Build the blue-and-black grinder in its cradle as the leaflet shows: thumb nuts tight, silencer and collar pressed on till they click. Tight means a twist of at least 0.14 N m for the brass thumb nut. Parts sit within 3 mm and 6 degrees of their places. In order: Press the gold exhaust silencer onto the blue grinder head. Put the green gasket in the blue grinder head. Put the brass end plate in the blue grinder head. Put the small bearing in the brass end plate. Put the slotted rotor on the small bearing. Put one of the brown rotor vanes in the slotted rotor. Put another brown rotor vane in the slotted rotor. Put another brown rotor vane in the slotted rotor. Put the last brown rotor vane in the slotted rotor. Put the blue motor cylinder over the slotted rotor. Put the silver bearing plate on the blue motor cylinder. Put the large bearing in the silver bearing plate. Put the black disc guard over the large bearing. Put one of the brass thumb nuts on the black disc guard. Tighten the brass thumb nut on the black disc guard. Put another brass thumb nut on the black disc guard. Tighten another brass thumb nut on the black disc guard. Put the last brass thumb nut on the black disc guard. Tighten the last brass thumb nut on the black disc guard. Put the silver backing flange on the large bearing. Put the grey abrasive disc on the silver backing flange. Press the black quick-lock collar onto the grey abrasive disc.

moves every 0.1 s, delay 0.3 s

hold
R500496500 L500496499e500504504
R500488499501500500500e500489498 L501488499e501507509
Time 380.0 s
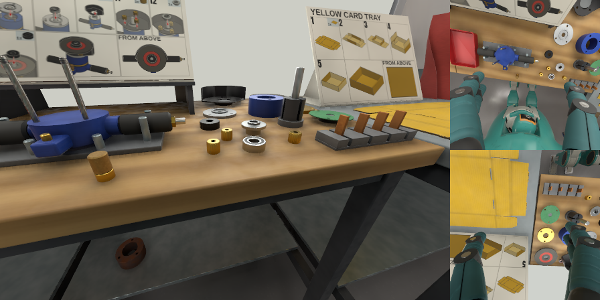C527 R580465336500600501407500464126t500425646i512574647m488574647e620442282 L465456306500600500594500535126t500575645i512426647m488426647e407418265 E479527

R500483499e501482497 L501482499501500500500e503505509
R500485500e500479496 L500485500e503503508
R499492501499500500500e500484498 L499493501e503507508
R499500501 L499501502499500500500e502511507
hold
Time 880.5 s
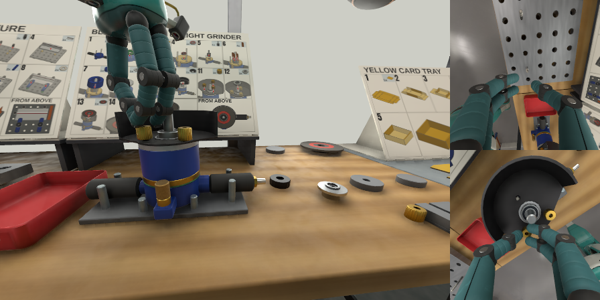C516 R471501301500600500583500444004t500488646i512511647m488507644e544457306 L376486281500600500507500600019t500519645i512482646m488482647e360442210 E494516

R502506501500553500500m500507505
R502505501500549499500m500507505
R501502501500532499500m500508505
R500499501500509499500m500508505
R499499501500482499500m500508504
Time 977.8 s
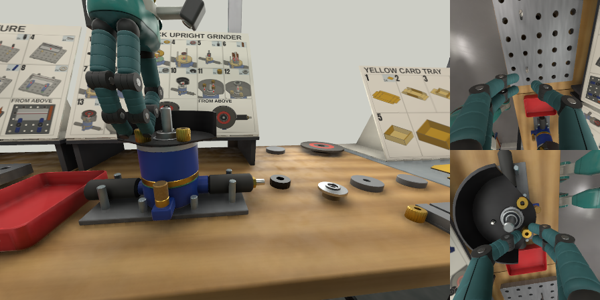C516 R470502301500600495500495400015t500485645i512514648m488520649e544454306 L376487281500600500507500600019t500519645i512482646m488482647e360442210 E494516

R499500498500459500500i500498500
R499500498500459500500
R499500499500461500500e496500499
R500501499500476500500i500499500
R499500499500492500500
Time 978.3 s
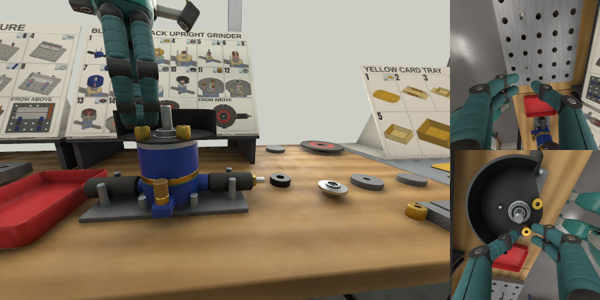C516 R470500300503600496553495416019t500482646i512518646m488518647e542454306 L376486281500600500507500600019t500519645i512482646m488482647e360442210 E494516

hold
hold
hold
R501504501
R501508501
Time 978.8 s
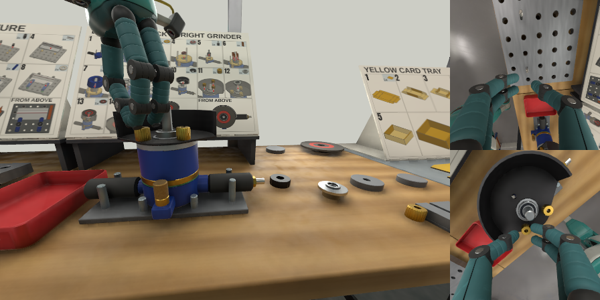C516 R470500300504600497580495441018t500482646i512517646m488517647e540454305 L376486281500600500507500600019t500519645i512482646m488482647e360442210 E494516

R500511501
R500510500
hold
hold
Rt500504500i500496500m500495500
Rt500505500m500494500
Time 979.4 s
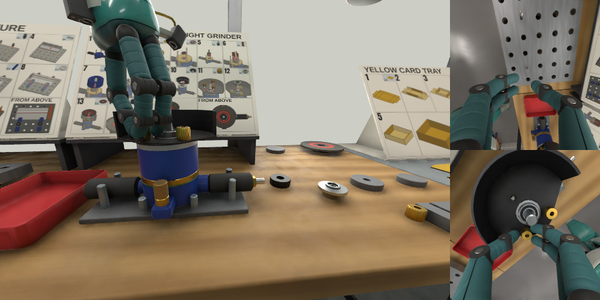C516 R470504300504600497580495440018t500482646i512517646m488517647e541456306 L376486281500600500507500600019t500519645i512482646m488482647e360442210 E494516

Rt500505500i500496500
Rt500505500i500501500m500494500
Rt500505500i500501500m500499500
Rt500501499i500499499m500498499
R500502500t500510495i500490496m500491495
Rt500519490i500482493m500482492
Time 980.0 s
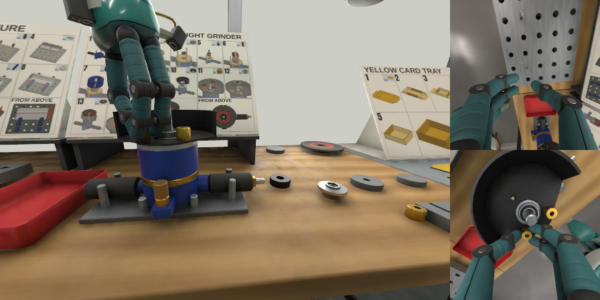C516 R470504300504600497580495440010t500487646i512515647m488513648e541456306 L376486281500600500507500600019t500519645i512482646m488482647e360442210 E494516

Rt500526485i500478490m500478489
Rt500525486i500480491
Rm500481491
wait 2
R501500501500523500500
R501500501500547500500
R501500501500556500500e508497501
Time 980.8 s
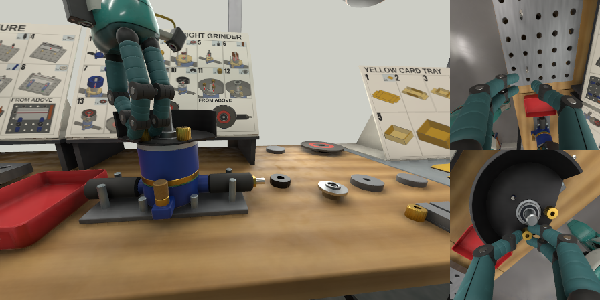C516 R470504300504600497580495440005t500489644i512512645m488509646e541457306 L376486281500600500507500600019t500519645i512482646m488482647e360442210 E494516

R501500501500552500500
R500500500500533500500
R498500500500512500500t500523487i500485493m500477489
hold
hold
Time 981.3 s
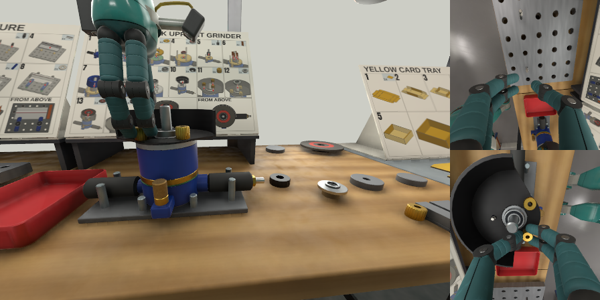C516 R470504301501600495513495401004t500489644i512509645m488512647e543456306 L376486281500600500507500600019t500519645i512482646m488482647e360442210 E494516

R498500499t500512494i500493497m500487495
R499500499500501500500t500501500i500501500m500499500
Rt500499500i500502500m500501500
Rt500497500i500503500m500503500
R499495500t500496500i500504500m500503500
R499490500
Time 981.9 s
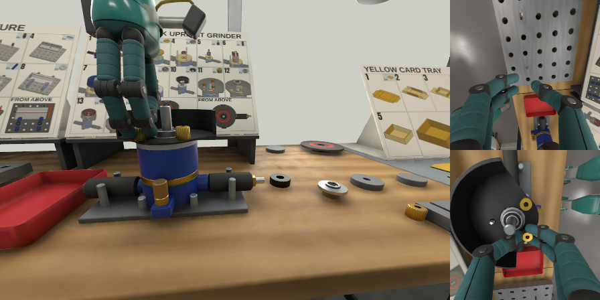C516 R471504301501600495508495400005t500489644i512509645m488513647e544456306 L376486281500600500507500600019t500519645i512482646m488482647e360442210 E494516

R499489500
R499492500500497500500
R498496500500484500500t500499501i500502501e498497499
R498499499500470500500t500498501i500503501e495499499
R499501499500464500500t500498501i500503501m500500499
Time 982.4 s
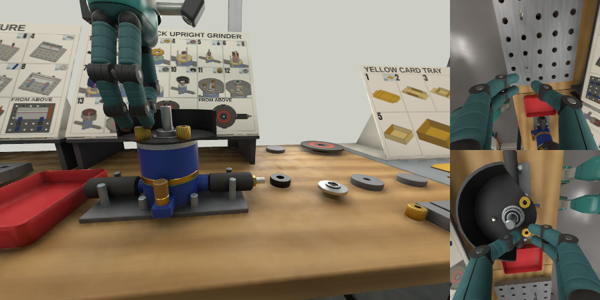C516 R470501301501600495508495401013t500485644i512513645m488517647e544454306 L376486281500600500507500600019t500519645i512482646m488482647e360442210 E494516

R499501499500463500500
R499500499500462500500t500498500
R499500498500465500500i500501500e496499499
R500500499500478501500t500499500
hold
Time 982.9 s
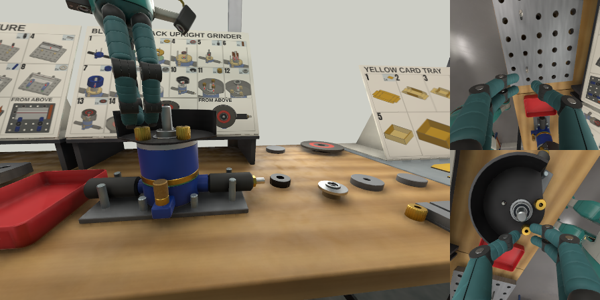C516 R470500300504600496562494422016t500483645i512516646m488517646e541454306 L376486281500600500507500600019t500519645i512482646m488482647e360442210 E494516

hold
hold
R500492500
R500485500e500486498
R500482500e499477496
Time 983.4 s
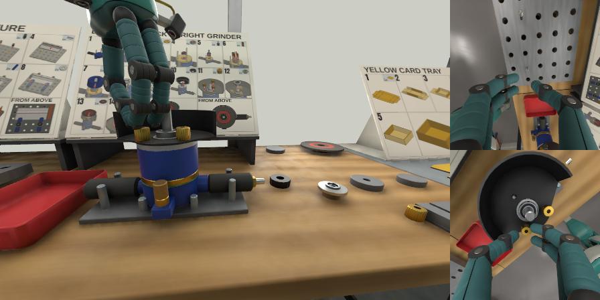C516 R470500300504600497580495441018t500482645i512516646m488517646e541455306 L376486281500600500507500600019t500519645i512482646m488482647e360442210 E494516

R500483500e498480496
R500490500
hold
hold
hold
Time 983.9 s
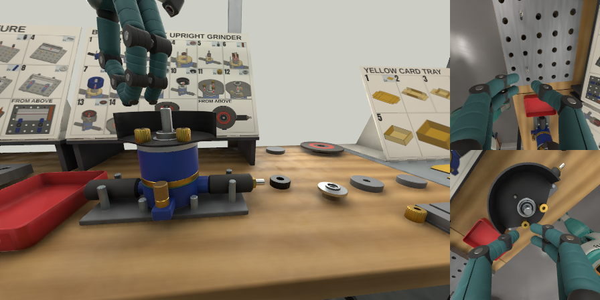C516 R470493300504600497580495441018t500482645i512516646m488517646e541448304 L376487281500600500507500600019t500519645i512482646m488482647e360442210 E494516

R504486501500501499500t500498500i500503500m500503500
R510475502500504499500e509479497
R525481505501512500500e527477497
R540494507500519500500t500499500e544487500
R548505508500522500500
R548512509500523500500
